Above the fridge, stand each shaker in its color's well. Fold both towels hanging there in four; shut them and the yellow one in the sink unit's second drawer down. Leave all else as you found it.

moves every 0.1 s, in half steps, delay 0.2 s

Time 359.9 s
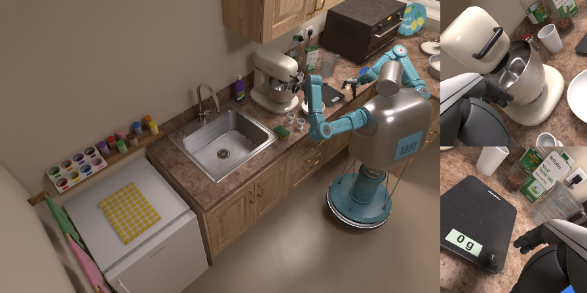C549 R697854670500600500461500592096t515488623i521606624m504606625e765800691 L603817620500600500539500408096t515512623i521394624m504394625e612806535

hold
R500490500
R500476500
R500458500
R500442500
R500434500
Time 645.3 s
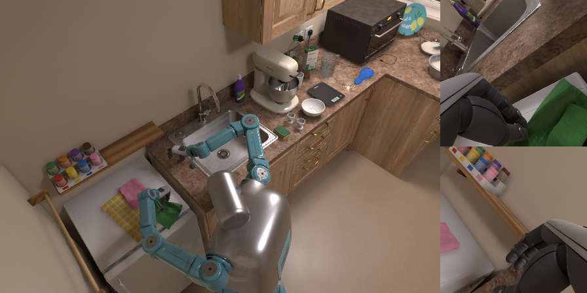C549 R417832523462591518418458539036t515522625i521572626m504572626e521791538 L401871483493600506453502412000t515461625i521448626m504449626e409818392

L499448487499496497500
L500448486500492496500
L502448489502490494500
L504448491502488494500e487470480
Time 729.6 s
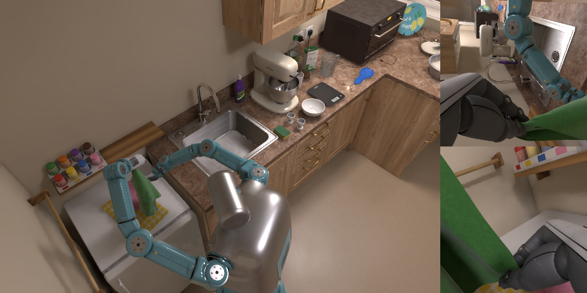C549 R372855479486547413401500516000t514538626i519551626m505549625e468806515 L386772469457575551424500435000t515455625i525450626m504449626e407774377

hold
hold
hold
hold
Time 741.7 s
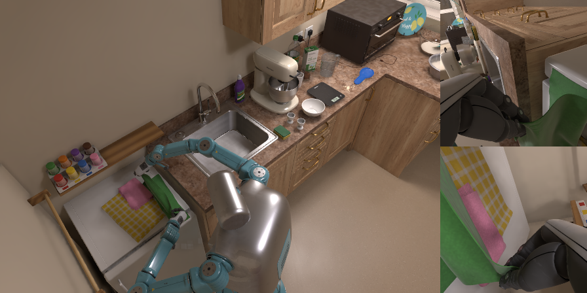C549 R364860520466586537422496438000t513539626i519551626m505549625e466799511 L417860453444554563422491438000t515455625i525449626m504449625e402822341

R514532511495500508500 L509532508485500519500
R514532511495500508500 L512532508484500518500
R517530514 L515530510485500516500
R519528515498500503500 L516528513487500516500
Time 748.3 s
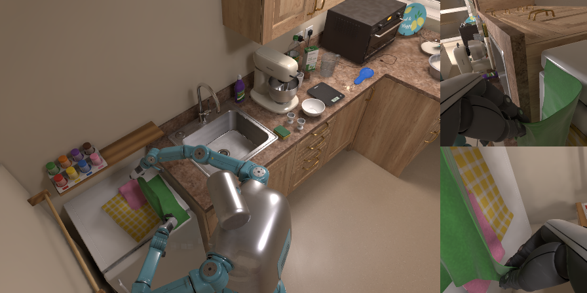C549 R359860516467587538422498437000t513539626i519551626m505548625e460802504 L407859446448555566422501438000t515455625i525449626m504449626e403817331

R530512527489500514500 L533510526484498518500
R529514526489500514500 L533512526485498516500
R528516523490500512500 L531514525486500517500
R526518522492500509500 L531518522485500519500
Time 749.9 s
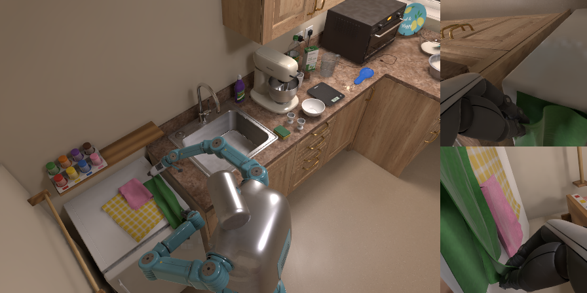C549 R376878530456585528424480439000t513538626i519551625m505548625e480815524 L426877461420541544440436452000t514455624i525450626m504449626e406830376

L501504498
hold
hold
hold
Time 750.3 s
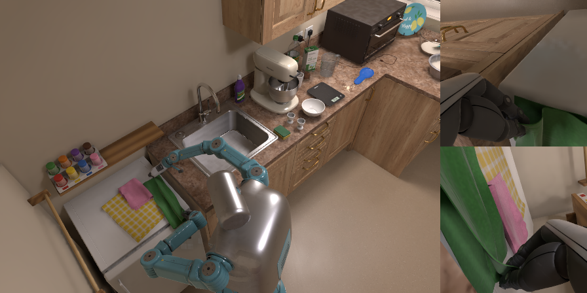C549 R377880530457585529423482438000t513538626i519551625m505548625e480815524 L427879462419540543442433453000t514455624i525450626m504449626e407830378

R496492500501500498500 L498492499502500497500
R495484497 L496484495505500492500
R493474493503500499500 L493476493511500486500
R491468492504500498500 L491468492516500482500
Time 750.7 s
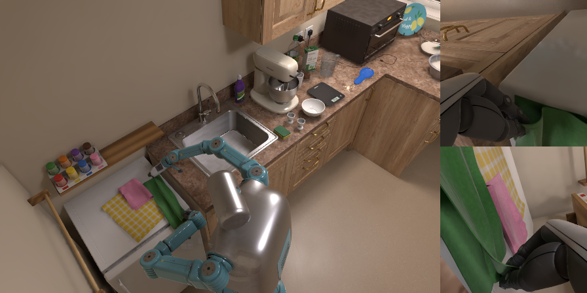C549 R376878530457586529423483438000t513538626i519551625m505548625e479814524 L427878462420541543441435453000t514455624i525450626m504449626e407830378

R489462491 L492464490519500479500
R489462491502500497500 L492464490517500478500e485486453
R488464490 L489466491517500478500e487486451
R483466486502500497500 L486466489517500480500
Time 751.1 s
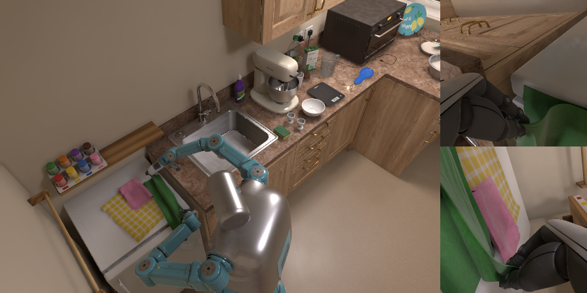C549 R374871528458586531423485438000t513538626i519551625m505548625e478808523 L425872460426547548433450446000t514455624i525450626m504449626e404829369

R479472481503500495500 L480468483517500480500
R477474480 L476470478515500481500
R475474479504500498500 L470470476515500481500
R474476481505500496500 L470470476515500481500
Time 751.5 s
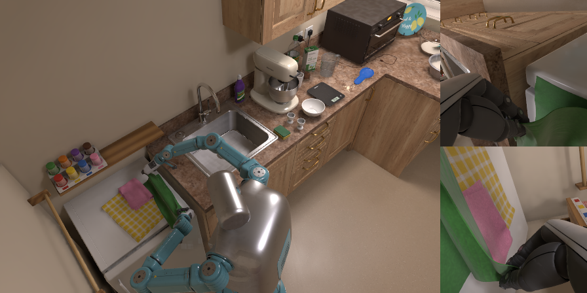C549 R371865525461586533423488438000t513539626i519551625m505548625e474802520 L422865457434552555426468441000t514455625i525450626m504449626e401826358

R474478481503500495500 L469470475515500481500
R474482478503500495500 L469474475515500484500
R474490478 L467482474514500485500
R472500477 L466492471511500486500
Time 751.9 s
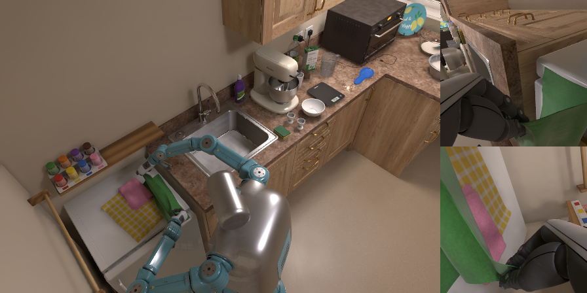C549 R365860521464586535422492438000t513539626i519551625m505548625e469798515 L416859452441554560423485438000t515455625i525450626m504449626e401822344

R472508477 L465502470509500487500
R472512477 L466508471508500488500
R473512480 L468510472508500491500
R476512482 L473510475507500493500
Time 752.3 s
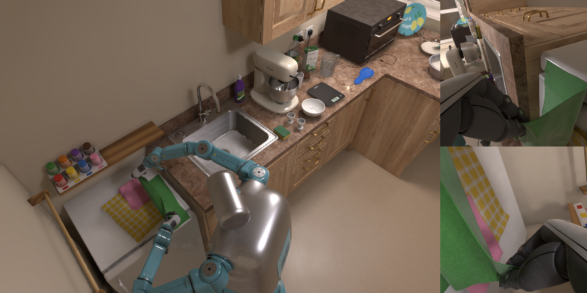C549 R359860516464587535422493438000t513539626i519551625m505548625e463800508 L408858447447555565422498438000t515455625i525450626m504449626e403818333

R483508486 L479506481504500493500
R489506491 L486504489
L493502496501500498500
hold
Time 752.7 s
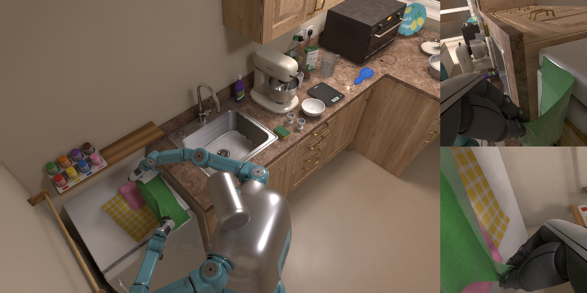C549 R355862512464587535422493438000t513539626i519551625m505548625e458806500 L403859442450555567422505438000t515455625i525450626m504449626e404813327

hold
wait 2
R504504505 L508504503498500503500
R510508511499500502500 L513508509493500507500
R516512515 L519514515491500511500
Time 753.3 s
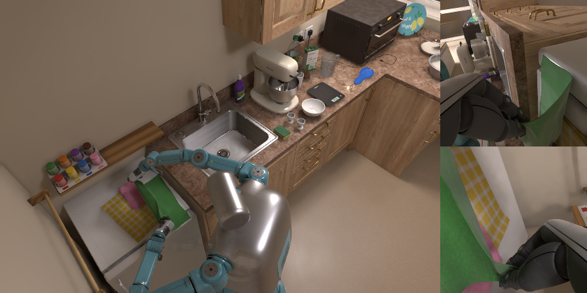C549 R355862512464586535422493438000t513539626i519551625m505548625e457807499 L403859442450554568422505438000t515455625i525450626m504449626e403812327

R523516520498500503500 L526518519489498514500
R525518521497502505500 L529522521486498517500
R526518522495500508500 L529522521485500519500
R526520522495500508500 L529522521483500520500
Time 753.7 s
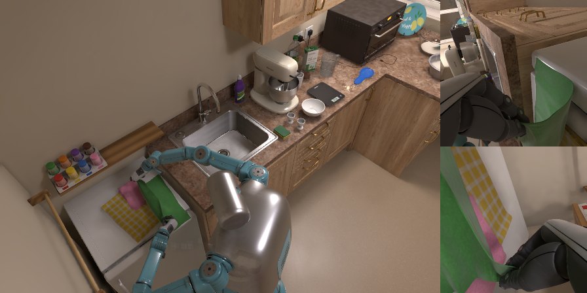C549 R358865515463586535422492438000t513539626i519551625m505548625e461806505 L406862445446554564422495438000t515455625i525450626m504449626e404819331

R525520523493500507500 L529524521483500520500
R524520522493500507500 L528524523484500521500
R525520521493500507500 L529524521484500521500
R526520522 L531524522484500518500
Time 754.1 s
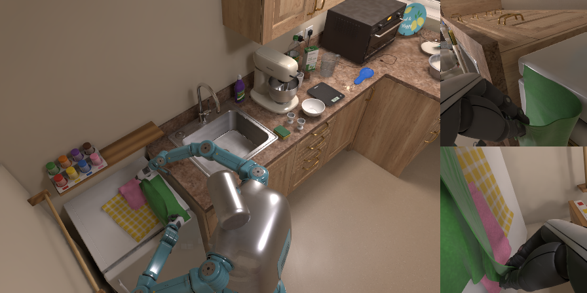C549 R363869519459585532423485439000t513538626i519551625m505548625e467807514 L412867449438553558424477439000t514455625i525450626m504449626e403826340

R526520522498500503500 L531524522484500518500
R525520521 L529524521484500518500
R523522520500500500500 L529524521484500518500
R523520520501500498500 L529522521485500519500
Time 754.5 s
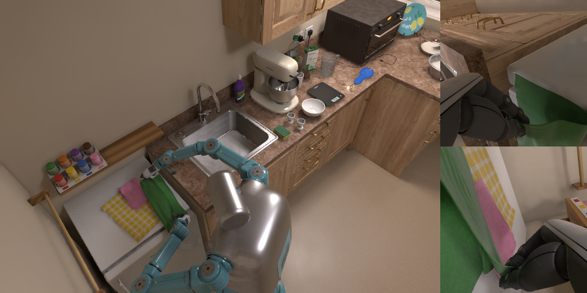C549 R368873524455585529423480439000t513538626i519551625m505548625e474811520 L417872454430550552429460443000t514455624i525450626m504449626e403830353

R523518520502500497500 L527522520485500519500
R521518519 L526522519487500516500
R518516516 L522520517487500513500
R514512511501500498500 L517514511491500511500
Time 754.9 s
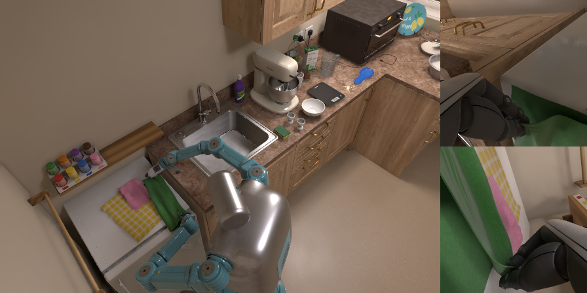C549 R374877528456585529423481439000t513538626i519551625m505548625e478813523 L423876458424545547435444448000t514455624i525450626m504449626e405833366

R509506508 L512508508494500506500
hold
R502502501 L503502499499500502500
R500502500
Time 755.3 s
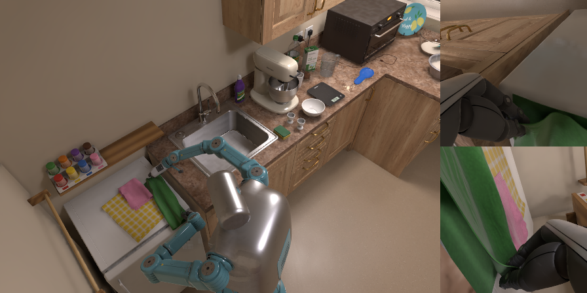C549 R377880530457585530423482439000t513538626i519551625m505548625e480814524 L427879461420542544440436452000t514455624i525450626m504449626e407834375

hold
hold
hold
L500500500
Rt504523491i500488495m500497498 Lt503484493i495512495m501506496
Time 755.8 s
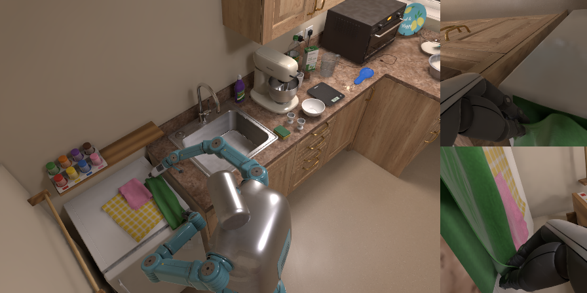C549 R377880530457585530423483439000t513538626i519551625m505548625e480814524 L427880461420541544440435452000t514455624i525450626m504449626e408834375

Rt503509496i502502500m499506500 Lt502498498i496502499m500497499
Rt502493498i502512500m500513500 Lt501515500i497489500m500487500
Rt502486499i501516500m500517501 Lt502517501i500483500m500485500
Rt501484500i500515499m500515501 Lt503520500i498480500m501487500
Rt500491500i500508499m500508500 Lt501511500i499490500m500494500
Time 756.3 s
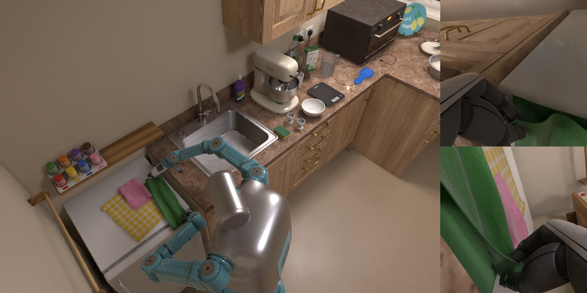C549 R377880531457585530423483439005t515538624i521558626m504557624e480814524 L427880461420541544440435452004t514461624i522444626m504440625e408834375

Ri500502500m500503500 Lt500505500
Li500502500
Lt500499500
hold
hold
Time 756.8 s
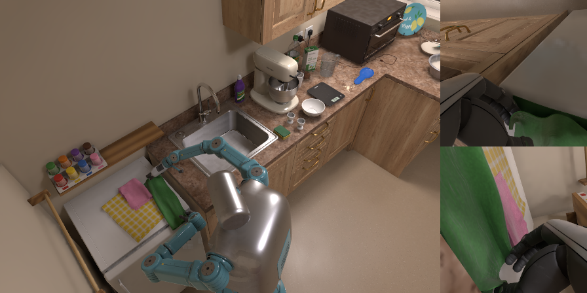C549 R377880531457585530423483439028t515525624i521568626m504568625e480814524 L427880461420541544440435452029t515476625i521431626m504431625e408834375

hold
R503496502 L507500500503500495500
R508492505 L514500500505500492500
R513484509 L522498500509500487500
R515478507 L524494499512498482500
R514472504 L524486496511496479500
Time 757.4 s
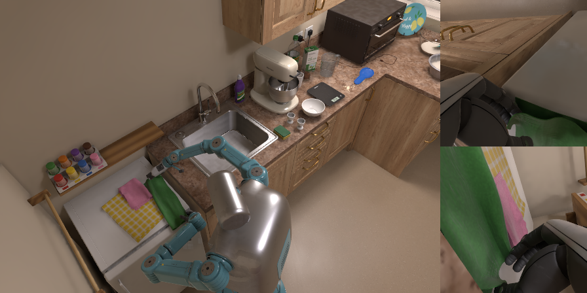C549 R378879531457585530423483439028t515525624i521568626m504568625e481813525 L428880461421543545438438451028t515475624i521432626m504431625e408835374

R513472499 L519480496510496478500
R512474500 L517478496507496478500
R510478499 L511480498506496480500
R507484500 L508486498505498484500
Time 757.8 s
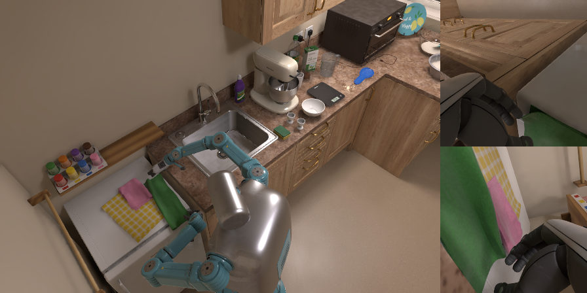C549 R381874532457585530423483439028t515525624i521568626m504568625e484808528 L434877461427551546431452445028t515475624i521432626m504431625e408837371

R504488500 L506490499504498491500
hold
hold
hold
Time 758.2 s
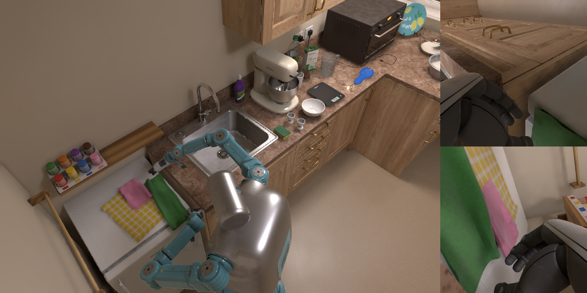C549 R383870532457585530423483439028t515525624i521568626m504568625e486804529 L436874460433557547428462442028t515475624i521432626m504431625e408837369

R503496499499500497500 L494494501502494497500t500505500i500495500m500495500
R508492498 L490486505503488492500t500511500i500489500m500490500
R511488498500500493500 L482476510506480487500t500511500i500489500m500489500
R514484500499500490500 L475468513506472483500e500494507
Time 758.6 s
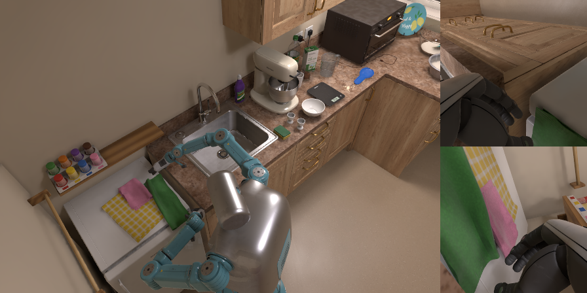C549 R383870532458586530423483439028t515525624i521568626m504568625e486803529 L435874460433558546428464441030t515476624i521431626m504430625e408838368

R516482498500500488500 L472466510507468481500e501494510
R517482499500502488500 L471464512507468481500
R517482499499502487500 L472464513507470481500
R517482499499500487500 L472464513507470481500
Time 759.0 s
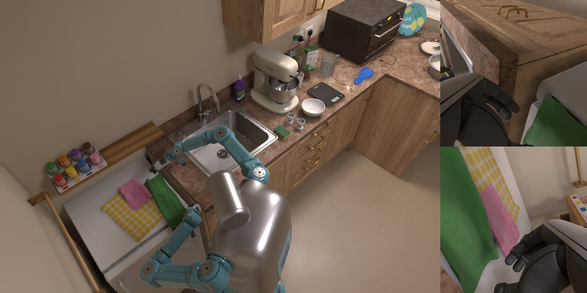C549 R386866532463588530422488439028t515525624i521568626m504568625e486797529 L431868462432564536437474427051t515486624i521420626m504419626e408837370

R517482499500500488500 L470472517507468481500
R519482500500500488500e509480501 L469480518506470480500
R518482502499502490500e509488504 L468486520506470480500
R518484505499502490500e509490504 L466490523504470479500
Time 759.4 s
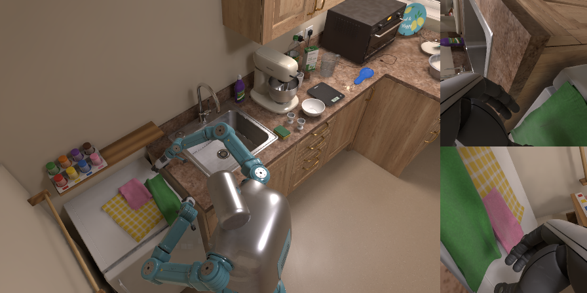C549 R390863531471591530420494440028t515525624i521568626m504568625e487791528 L425861465435572524453487413052t515486624i521420626m504419626e408837373

R519484503497502491500e511492505 L468494524505472477500
R519488503493502493500 L468496524505472477500
R518488505492502495500 L468494524505472477500
R521486509493502496500 L466492523505472477500
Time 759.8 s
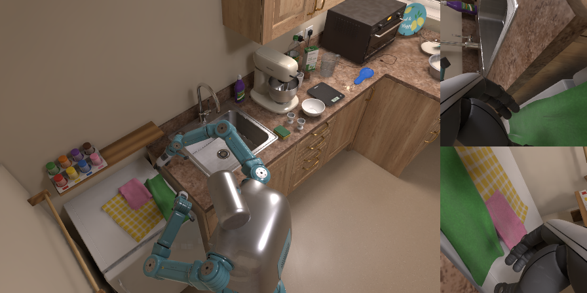C549 R394859532478593529420500441028t515525624i521568626m504568625e489788529 L418859469444582513472496404052t515486624i521420626m504419626e410837377

R522488507494502494500 L467494522505472477500
R521490509494502494500 L466496523505472477500
R520492510492502495500 L466498523505472477500
R522492510492502495500 L468500524505470477500
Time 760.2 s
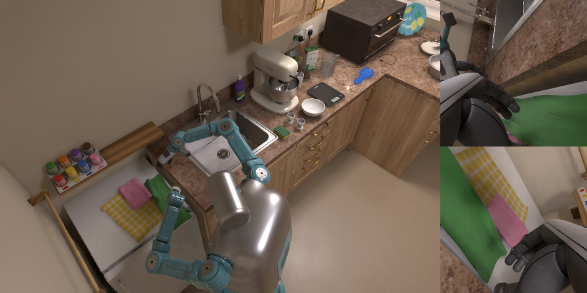C549 R399857533482595524419500442028t515525624i521568626m504568625e493788531 L411858474457590505492502400052t515486624i521420626m504419626e412837382

R522492510493502496500 L469510525504470479500
R521492509493502496500 L474524529506470480500
R521494511493502496500 L475536531505468482500
R521494511493500496500 L477540533505468482500e513496528
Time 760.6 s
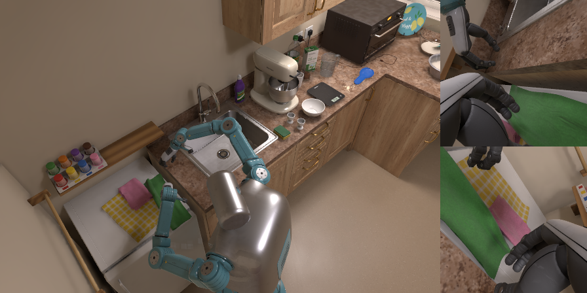C549 R404855535486597519418500443028t515525624i521568626m504568625e496787532 L405859479473596500515505401052t515486624i521420626m504419626e414837387

R523496512493500496500 L477540533505470482500e508486524
R523498512494502494500 L478542531505470482500e507482526
R520498510496502495500 L480540527504472483500e510484525
R516498508495502497500 L482532524504476486500e508484524
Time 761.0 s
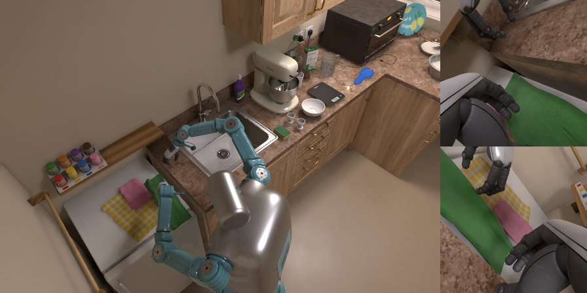C549 R409854537489598515417499444028t515525624i521568626m504568625e500788534 L400867486487599499538504408052t515486624i521420626m504419626e417836393

R512498508 L488522518504482491500e505486518
R508498505498500499500 L493516510502488494500e502490511
L495508504e501494506
hold
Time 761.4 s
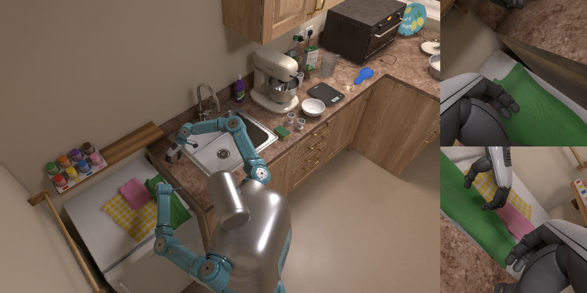C549 R412854539492599511417499445028t515525624i521568626m504568625e502788535 L397874491498600500554501416052t515486624i521420626m504419626e419833398

L500500500
hold
hold
L500504500
L500508500e497496498
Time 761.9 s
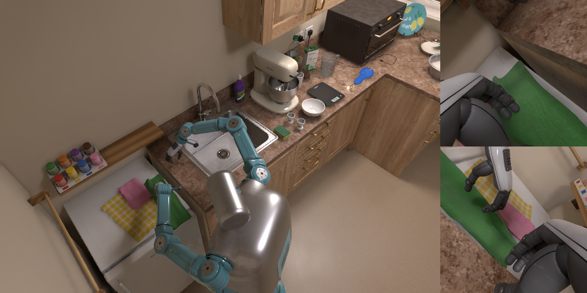C549 R413853539492599511417500445028t515525624i521568626m504568625e502788535 L397875492500600500556500417052t515486624i521420626m504419626e419832399

L500508500e495492497
L498508499e495492497
L500508500e497494498
L500508500e496494500
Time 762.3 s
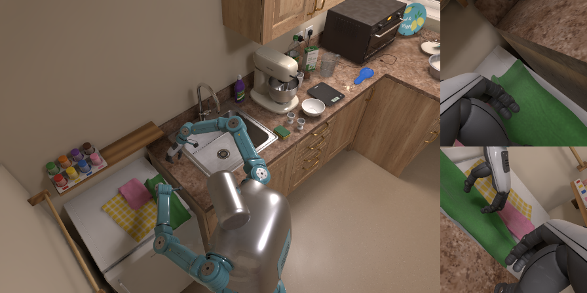C549 R413853539492599511417500445028t515525624i521568626m504568625e502788535 L397877492500600500556500417052t515486624i521420626m504419626e419831399

L500508500e496494500
L500510500e497494498
L500510500e498494499
L500508500e497494501
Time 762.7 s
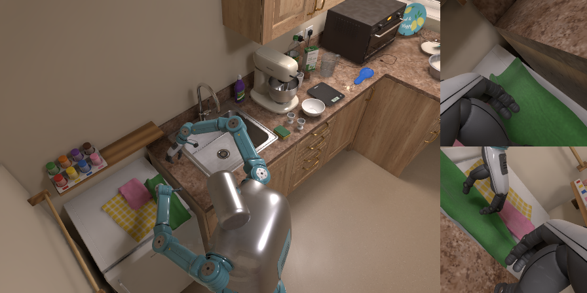C549 R413853539492599511417500445028t515525624i521568626m504568625e502788535 L397879492500600500556500417052t515486624i521420626m504419626e418830399

L500508500e497494501
L500510500e497494501
L500508500e497494501
L500508500e497494501
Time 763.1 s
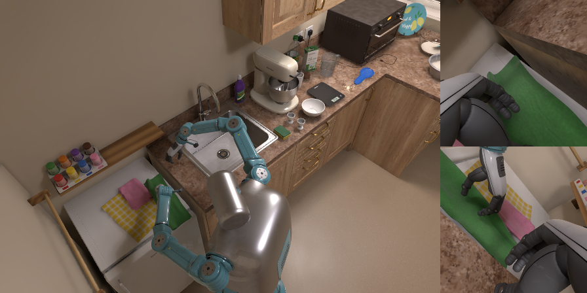C549 R413853539492599511417500445028t515525624i521568626m504568625e502788535 L397881492500600500556500417052t515486624i521420626m504419626e417829399

L500508500e499494502
L500508500e499496502
L502508501
L500510500
